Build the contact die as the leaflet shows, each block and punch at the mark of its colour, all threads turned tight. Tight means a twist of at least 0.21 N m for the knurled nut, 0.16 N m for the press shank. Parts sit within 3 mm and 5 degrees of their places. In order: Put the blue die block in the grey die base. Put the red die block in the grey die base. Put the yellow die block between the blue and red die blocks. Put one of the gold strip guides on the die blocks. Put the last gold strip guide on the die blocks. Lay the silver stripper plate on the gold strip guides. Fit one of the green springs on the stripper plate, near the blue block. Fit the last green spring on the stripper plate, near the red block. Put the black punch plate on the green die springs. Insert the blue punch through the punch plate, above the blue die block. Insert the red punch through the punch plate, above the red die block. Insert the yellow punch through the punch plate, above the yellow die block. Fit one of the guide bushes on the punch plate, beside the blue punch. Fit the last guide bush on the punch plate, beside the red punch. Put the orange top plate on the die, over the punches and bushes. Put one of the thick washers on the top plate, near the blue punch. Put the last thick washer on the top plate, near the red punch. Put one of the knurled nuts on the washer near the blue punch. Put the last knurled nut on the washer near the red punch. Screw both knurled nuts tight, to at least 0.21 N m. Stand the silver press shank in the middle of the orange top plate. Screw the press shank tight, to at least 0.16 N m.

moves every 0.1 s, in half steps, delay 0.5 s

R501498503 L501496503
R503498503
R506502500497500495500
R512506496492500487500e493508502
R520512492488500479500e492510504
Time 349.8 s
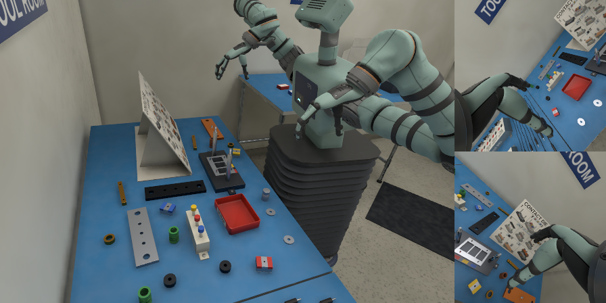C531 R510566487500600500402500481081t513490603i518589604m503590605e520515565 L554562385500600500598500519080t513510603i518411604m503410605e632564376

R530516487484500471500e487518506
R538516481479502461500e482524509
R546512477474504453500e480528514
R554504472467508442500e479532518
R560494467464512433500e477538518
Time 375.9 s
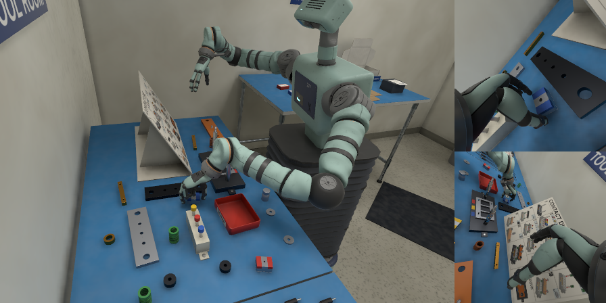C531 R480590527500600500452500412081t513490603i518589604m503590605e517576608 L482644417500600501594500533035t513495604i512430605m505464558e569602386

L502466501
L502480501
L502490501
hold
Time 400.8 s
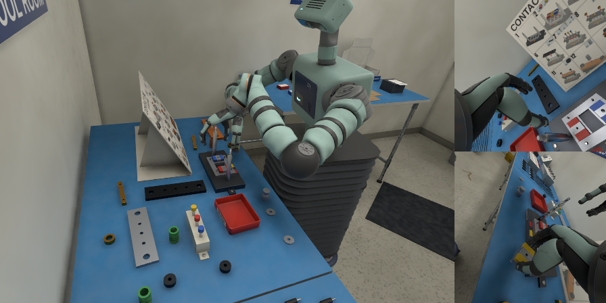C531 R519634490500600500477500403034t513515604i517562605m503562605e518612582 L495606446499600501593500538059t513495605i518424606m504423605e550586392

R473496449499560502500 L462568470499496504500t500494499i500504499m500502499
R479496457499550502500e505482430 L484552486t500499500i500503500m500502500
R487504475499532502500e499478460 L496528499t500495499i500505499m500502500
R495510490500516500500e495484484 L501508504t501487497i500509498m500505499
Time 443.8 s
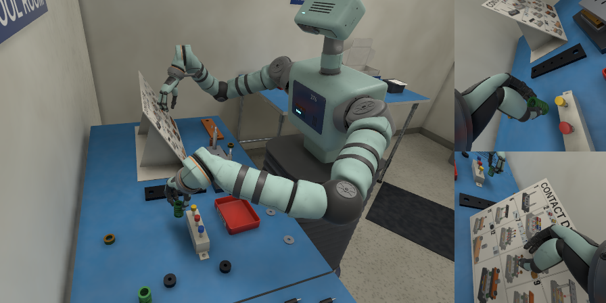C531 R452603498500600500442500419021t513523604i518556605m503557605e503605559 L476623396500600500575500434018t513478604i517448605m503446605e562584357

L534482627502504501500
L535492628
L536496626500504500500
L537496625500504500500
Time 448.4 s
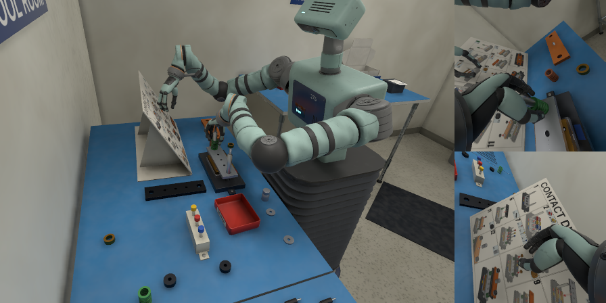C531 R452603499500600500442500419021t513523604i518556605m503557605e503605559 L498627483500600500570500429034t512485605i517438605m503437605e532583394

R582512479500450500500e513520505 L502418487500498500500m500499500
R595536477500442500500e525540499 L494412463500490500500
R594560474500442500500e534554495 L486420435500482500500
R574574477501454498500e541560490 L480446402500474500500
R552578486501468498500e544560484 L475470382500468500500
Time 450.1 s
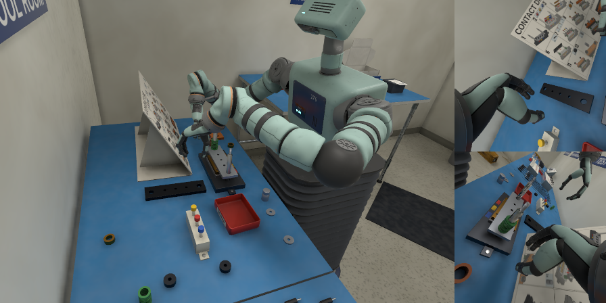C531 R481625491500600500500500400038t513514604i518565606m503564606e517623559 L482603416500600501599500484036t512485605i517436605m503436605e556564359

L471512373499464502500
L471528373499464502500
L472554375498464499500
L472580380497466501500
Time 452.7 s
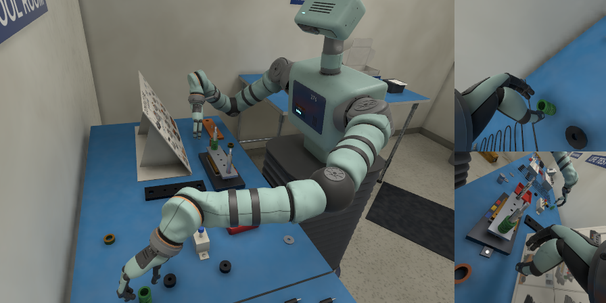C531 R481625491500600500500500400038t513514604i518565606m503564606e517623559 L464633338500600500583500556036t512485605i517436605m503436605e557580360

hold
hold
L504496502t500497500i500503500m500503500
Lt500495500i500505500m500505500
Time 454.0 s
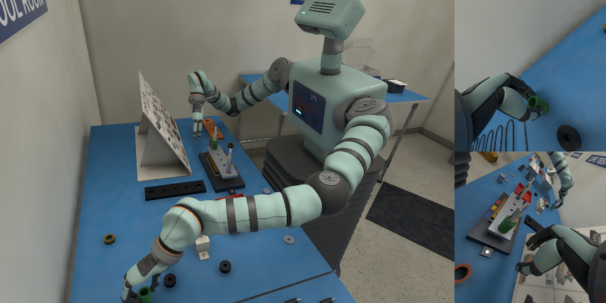C531 R481625491500600500500500400038t513514604i518565606m503564606e517623559 L464640339500600500583500556023t512479605i517443605m504443605e557583361

Li499513496m500507498
Lt502481494i499514496
Li499514495
hold
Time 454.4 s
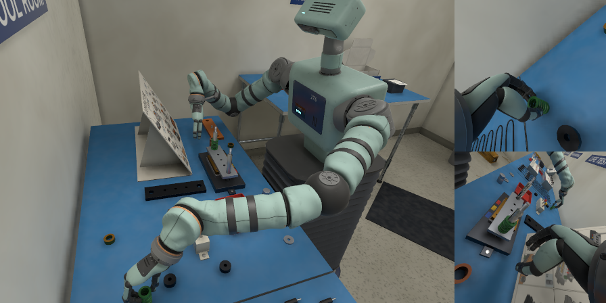C531 R481625491500600500500500400038t513514604i518565606m503564606e517623559 L464640339500600500583500556021t512479604i517445605m503445605e557583361

L504494502
L504484505
L507466513500504500500
L518438536499512502500
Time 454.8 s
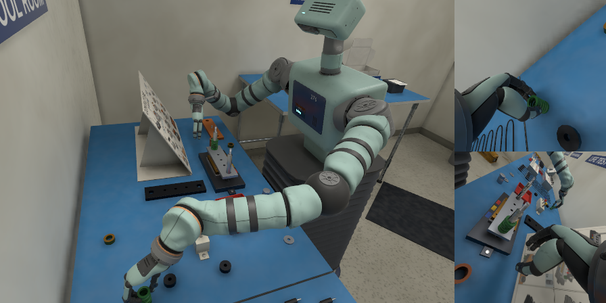C531 R481625491500600500500500400038t513514604i518565606m503564606e517623559 L464640339500600500583500556018t512476604i518445605m503446605e557583361

L529414562499522502500e540454466
L541398591500534500500
L551388611501542498500
L555388620501546498500
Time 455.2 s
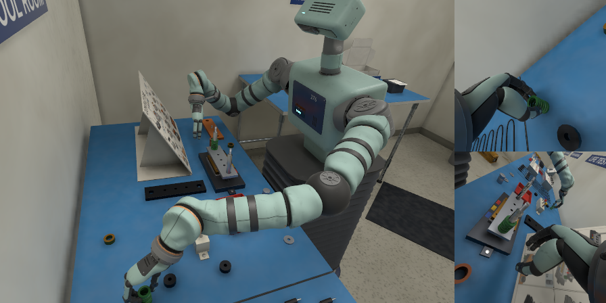C531 R481625491500600500500500400038t513514604i518565606m503564606e517623559 L464639339500600500583500556018t512477604i518445605m503446605e557583361

L556394623503546499500
L555412625503546499500
L556436623502548496500
L556462623502548496500
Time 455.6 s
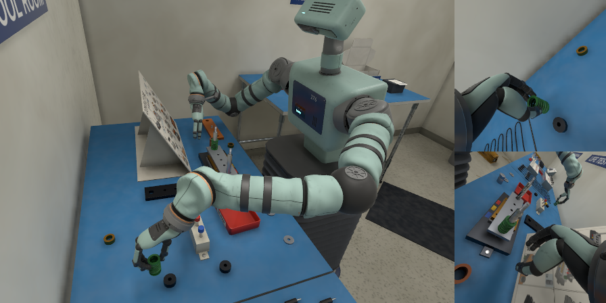C531 R481625491500600500500500400038t513514604i518565606m503564606e517623559 L469623351499600499591501542018t512477604i518445605m503446605e566574354

L555482625501546498500
L554492622503546499500
L554494622503548499500
L555496625501548498500
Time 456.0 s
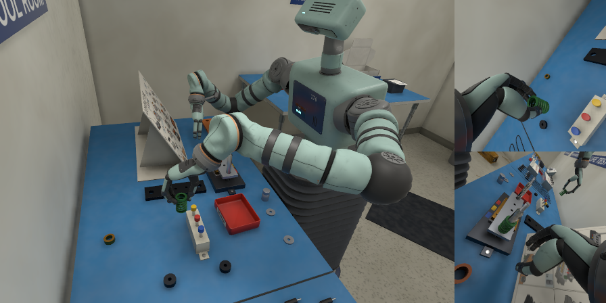C531 R481625491500600500500500400038t513514604i518565606m503564606e517623559 L481601378499600499600501509018t512477604i518445605m503446605e573563350

L555496625501546498500
L555498620503546499500
L550498613503544499500
L541498591503534499500
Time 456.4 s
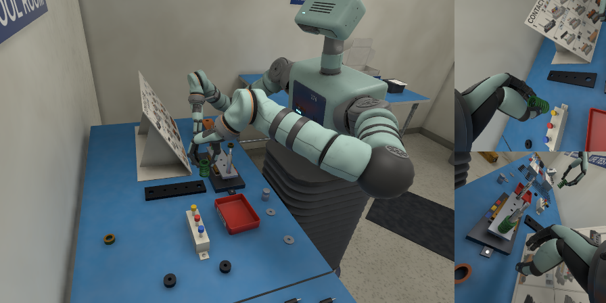C531 R481625491500600500500500400038t513514604i518565606m503564606e517623559 L493597404499600499597500475018t512477604i518445605m503446605e572561351

L531498563500524500500
L518506534500514500500
L507512513
L504508502503500499500
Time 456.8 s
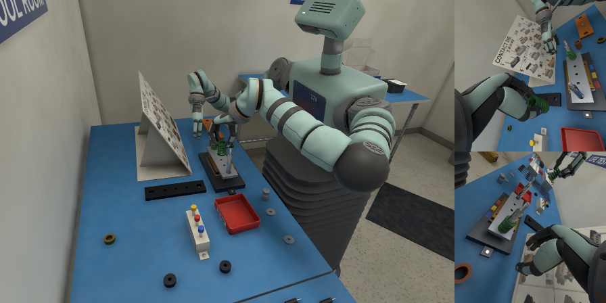C531 R481625491500600500500500400038t513514604i518565606m503564606e517623559 L505597430500600499582500443018t512477604i518445605m503446605e563562355

L503502499
hold
hold
hold
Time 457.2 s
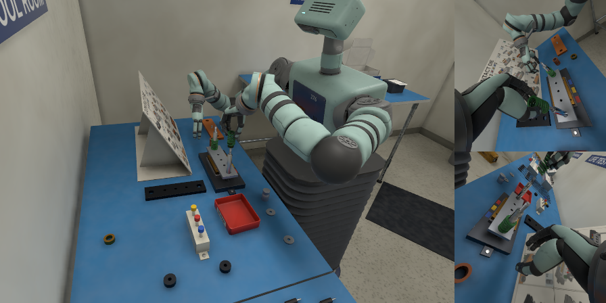C531 R481625492500600500500500400038t513514604i518565606m503564606e517623559 L511598445500600499570500429018t512477604i518445605m503446605e555563360

hold
hold
L501498498
hold
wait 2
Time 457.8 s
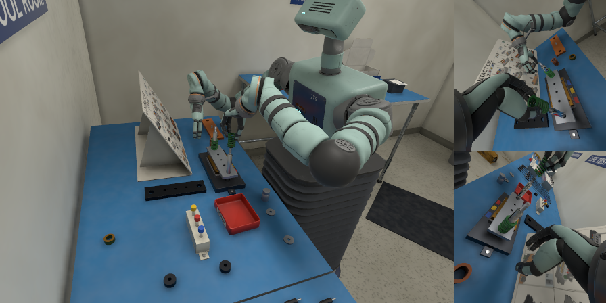C531 R481625492500600500500500400038t513514604i518565606m503564606e517623559 L511599445500600500570500429018t512477604i518445605m503446605e555564360

L503500499499500502500
L503506499
L504520500
L504534500501500503500
L503550499
L502560501
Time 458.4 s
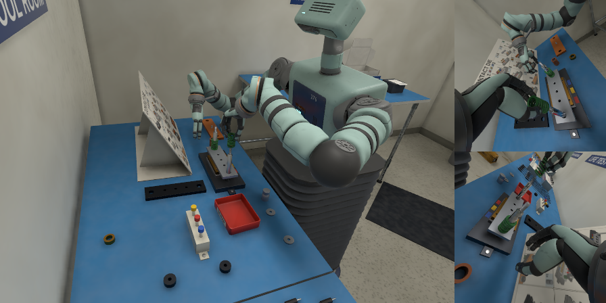C531 R481625492500600500500500400038t513514604i518565606m503564606e517623559 L511599445500600500570500429018t512477604i518445605m503446605e555565360

L504564502
L504564502
L503556499
L503546499
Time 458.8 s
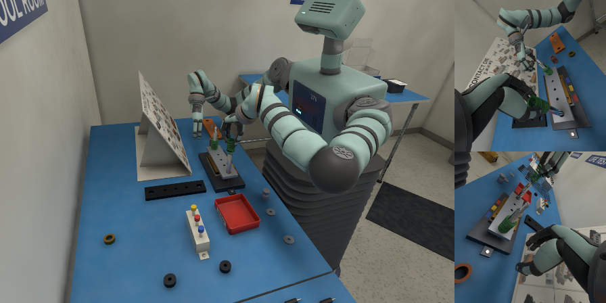C531 R481625492500600500500500400038t513514604i518565606m503564606e517623559 L511606445498600500570501429018t512477604i518445605m503446605e556568360

L502530501
L502514501t502485496i499510497m501505498
Lt500495499i500504499m500502499
Lt500501500i500499500m500499500
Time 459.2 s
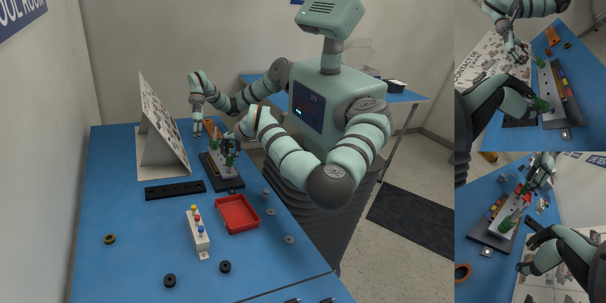C531 R481625491500600500500500400038t513514604i518565606m503564606e517623559 L511620445499600500570501429018t512477604i518445605m503446605e557579360

Lt500501500i500498500
Lt500501500i500498500m500498500
L503498499t500502500i500498500m500497500
Lt500505500i500495500m500493500
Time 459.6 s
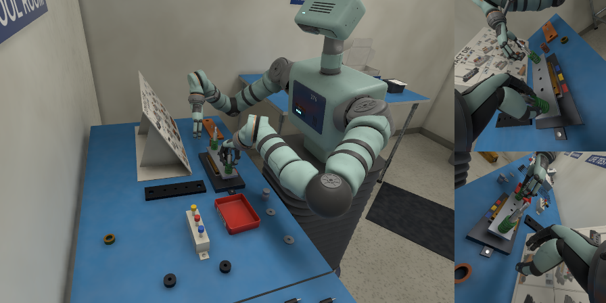C531 R481625491500600500500500400038t513514604i518565606m503564606e517623559 L511626445498600500570501429019t512477604i517445605m503446605e558584360

Li500495500
hold
hold
hold
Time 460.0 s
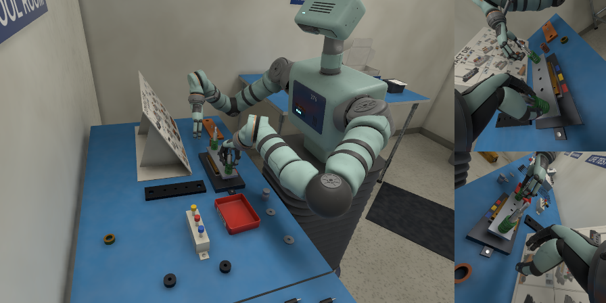C531 R481625492500600500500500400038t513514604i518565606m503564606e517623559 L511626445498600500570501429023t512479605i518443605m503444605e558584360

hold
L502484501
L502466501t501502500i500498500m501498500
L498440499500502500500t501508500i500493500m501492500
L490422497500504500500t500513500i500487500m500487500
L467424490500512500500t500514500i500486500m500486500
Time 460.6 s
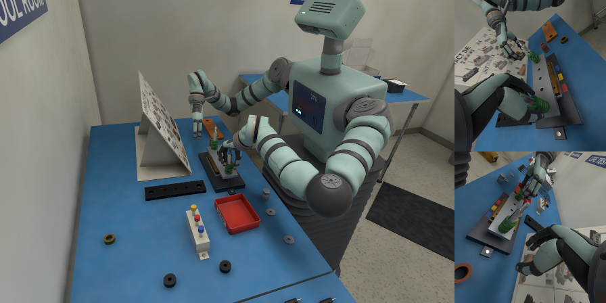C531 R481625492500600500500500400038t513514604i518565606m503564606e517623559 L511626445498600500570501429033t512484605i518438605m503438605e558584360

L438442482500520500500
L408484473500528500500
L387530467498536499500
L377568464500538500500
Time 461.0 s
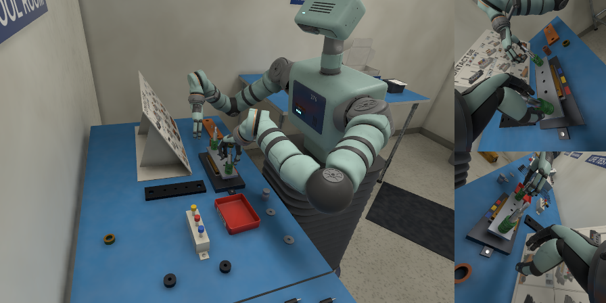C531 R481625491500600500500500400038t513514604i518565606m503564606e517623559 L511619445498600500570501428038t513486605i518435605m504435606e557579360

L380594466500538500500
L405602471499530502500
L432596479498522504500
L463576488496514503500
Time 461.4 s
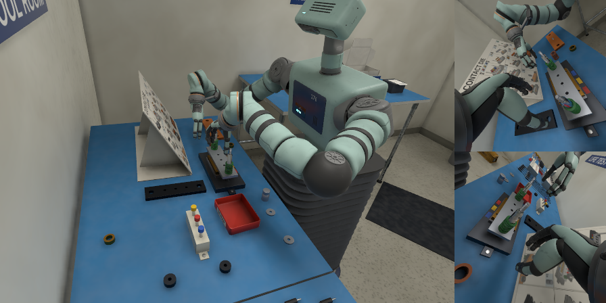C531 R481625492500600500500500400038t513514604i518565606m503564606e517623559 L497609441499600500559501419065t513499605i518422605m503422606e553573362

L488552496
R503496499 L501526498
L503506499
L503500499
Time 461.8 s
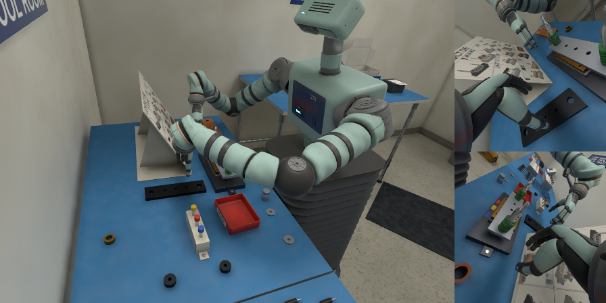C531 R481625491500600500500500400038t513514604i518565606m503564606e517623559 L472627434501600501535501406066t513500605i518421605m503421606e542586377

hold
hold
hold
L504504500
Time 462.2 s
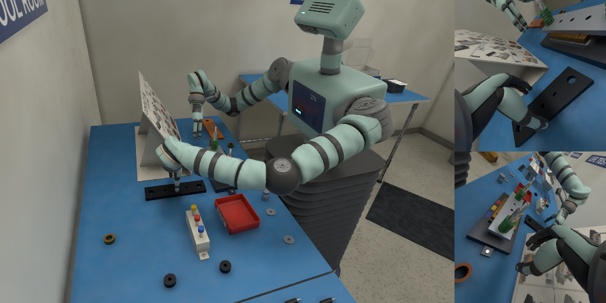C531 R481625492500600500500500400038t513514604i518565606m503564606e517623559 L467639432500600500529500404066t513500605i518421605m503421606e539592384

L504514500
L505524503
L505530503
L504520500
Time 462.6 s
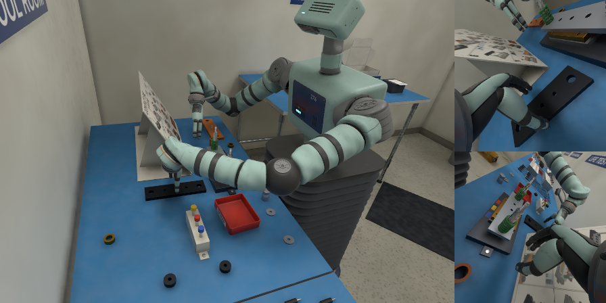C531 R481625492500600500500500400038t513514604i518565606m503564606e517623559 L467640432500600500529500404066t513500605i518421605m503421606e539592384

L503508499
hold
hold
Lt500498500i500503500m500502500
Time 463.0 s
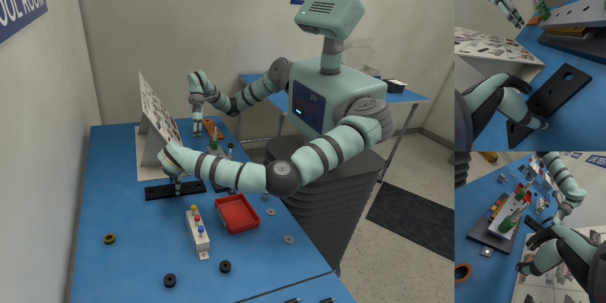C531 R481625492500600500500500400038t513514604i518565606m503564606e517623559 L467644433500600500529500404066t513500605i518421605m503421606e540594385

Lt500495500i500505500m500505500
Li500505500
Lt500496500i500505500m500505500
Lt500496500i500505500m500505500
Lt500496500i500505500m500505500
Lt500499500i500499500m500502500
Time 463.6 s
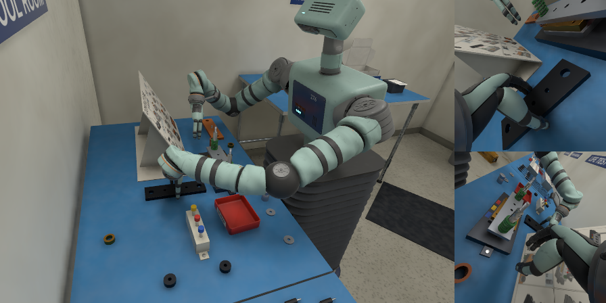C531 R481625492500600500500500400038t513514604i518565606m503564606e517623559 L467646432500600500529500404065t513500605i518422605m503421606e540595386

Lt501486499i500509499m500504499
Lt502470495i499519497m500509498
Lt503459489i499527495m500514497
hold
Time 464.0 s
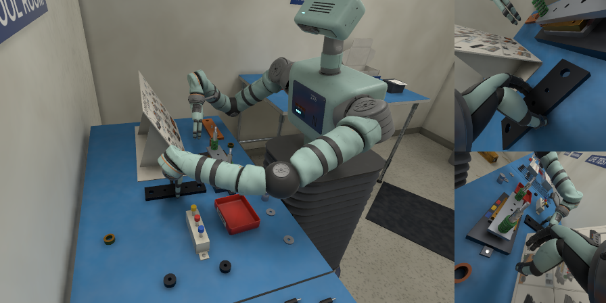C531 R481625492500600500500500400038t513514604i518565606m503564606e517623559 L467646432500600500529500404054t513495605i518428605m504428606e540595386

Lt503459487i500529493m500516496
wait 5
L504496500
hold
hold
L506482501502500501500
L509464505502496501500
L518432514500480500500
L531400523500466500500
L544384533500450500500
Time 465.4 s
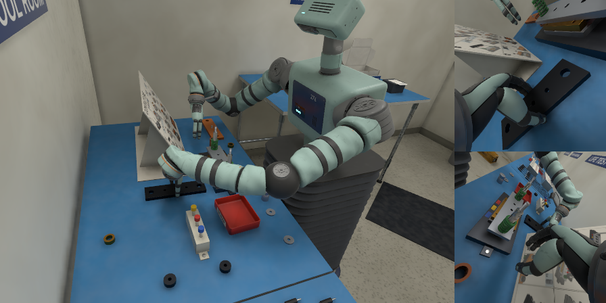C531 R481625492500600500500500400038t513514604i518565606m503564606e517623559 L467646432500600500529500404049t513492604i519430605m503429605e540595386

L552380543500438500500
L558382545502434501500t505459487i498528493
L557388547503432499500
L557408547501432498500
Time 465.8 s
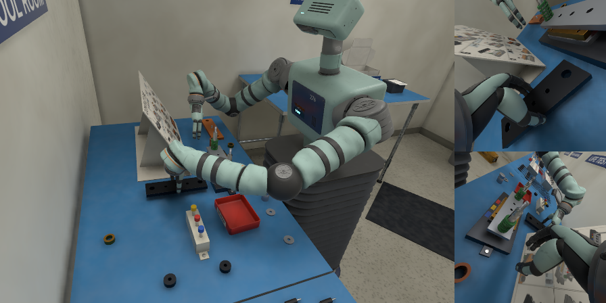C531 R480625491500600500500500400038t513514604i518565606m503564606e517623559 L469640434500600500535500406049t512492605i519430605m503429605e541593381

L555432546501432498500
L554458548501432498500
L556478549501430498500
L555490546500432500500
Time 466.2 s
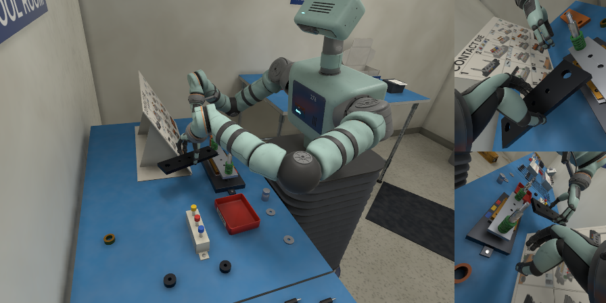C531 R481625491500600500500500400038t513514604i518565606m503564606e517623559 L479617442499600499571500430049t512492605i519430605m503429605e544576371

L554492543500434500500e470436586
L546490537500444500500e478444583
L536492527500456500500e488450572
L521502515500474500500e493474544
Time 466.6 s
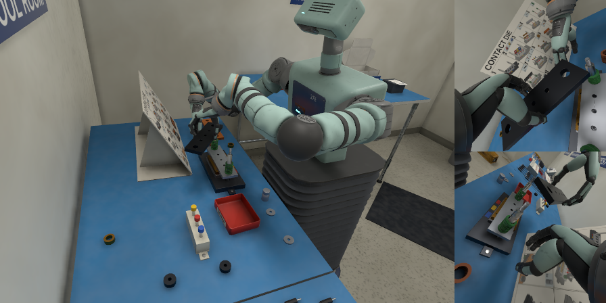C531 R481625491500600500500500400038t513514604i518565606m503564606e517623559 L491603452500600500597500474049t513492605i517430605m503430605e540558376

L511506505500490500500e495496522
L504502500501496498500e496506507
L503496499e498506499
Le500502500
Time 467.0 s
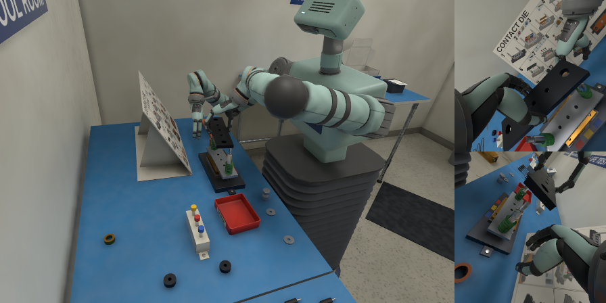C531 R481625492500600500500500400038t513514604i518565606m503564606e517623559 L501603462499600500598501521049t514492605i517430605m503430605e534543394

hold
L504492500
hold
hold
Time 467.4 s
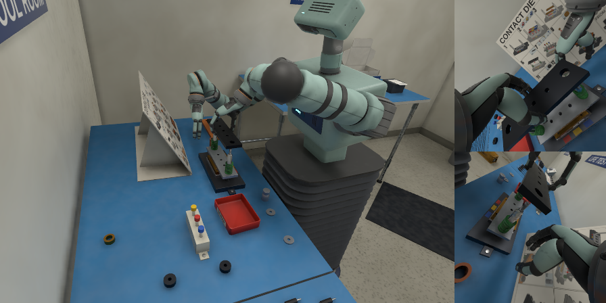C531 R481625492500600500500500400038t513514604i518565606m503564606e517623559 L504605464500600500594500534049t514492605i517430605m503430605e533540400

hold
L504490497t502459487m501515497
hold
hold
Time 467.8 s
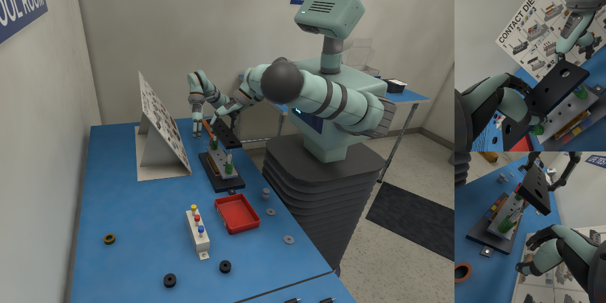C531 R481625492500600500500500400038t513514604i518565606m503564606e517623559 L504606464500600500594500534049t514492605i517430605m503430605e533540400

hold
L503494499
L503498499500502500500
L503512499
L503528499500502500500
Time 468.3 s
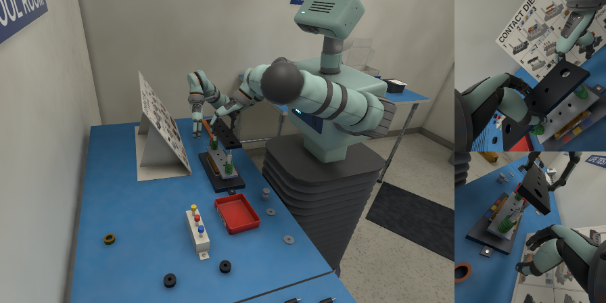C531 R481625492500600500500500400038t513514604i518565606m503564606e517623559 L504606464500600500594500534049t513492605i517430605m503430605e533540400

L503542499
L504550500
L504544500
L503532499
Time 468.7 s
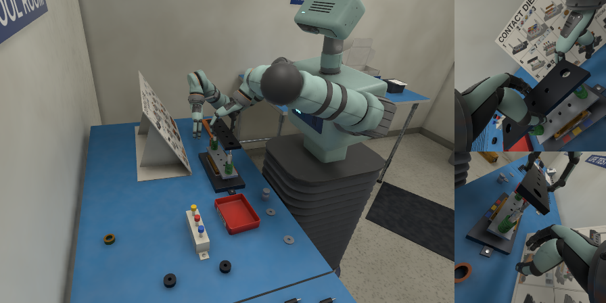C531 R481625492500600500500500400038t513514604i518565606m503564606e517623559 L504606464500600500594500533049t513492605i518430605m504430606e533541400

L503514499
L504506497t501468492i500522496m500512497
Lt500489499i500507499m500504499
Lt500501500i500499500m500499500
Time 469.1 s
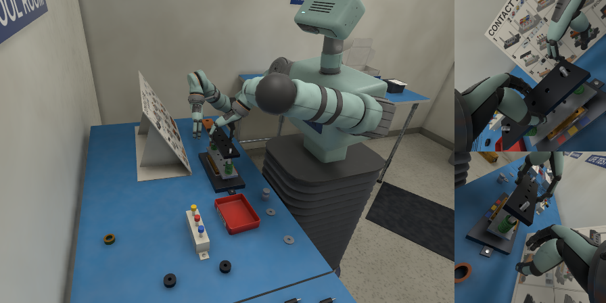C531 R481625492500600500500500400038t513514604i518565606m503564606e517623559 L504617464501600500595499532049t513492605i518430605m504430606e531548401

Lt500501500i500499500m500499500
Lt500501500i500498500m500498500
Lt500501500i500498500m500498500
L504496500t500505499i500494500m500494500
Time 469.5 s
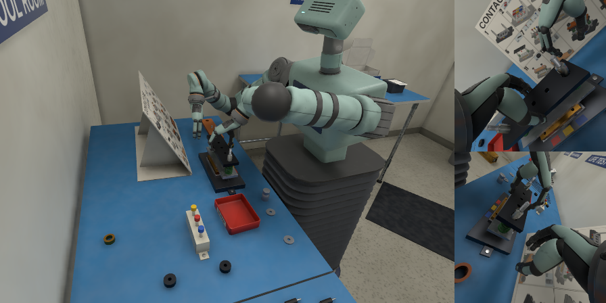C531 R481625492500600500500500400038t513514604i518565606m503564606e517623559 L504623464500600500595500532050t513492605i518430605m504430606e529552402

Lt500507499i500492500m500492500
Lt500504500i500495500m500495500
Lt500501501i500499500m500500499
L503494499t500500501m500501500
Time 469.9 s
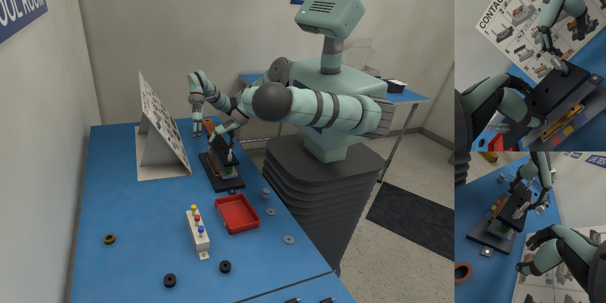C531 R481625492500600500500500400038t513514604i518565606m503564606e517623559 L504622464500600500595500532055t513495604i518428605m503427606e530552401

L503482499
L503466499
L503444499t500499500
L503428499
